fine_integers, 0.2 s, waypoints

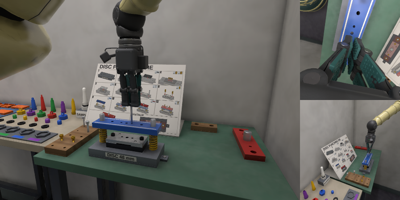R 549 -327 978, 0 1 -100, 98 -21 0, 4. Base. Camera 21 -428 1114, 97 8 -24, 8 -100 0
54926,-32745,97790,-24387,-19702,-4,402,0,0,0

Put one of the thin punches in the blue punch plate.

54929,-32700,97279,-24390,-19705,-16,0,8,0,5
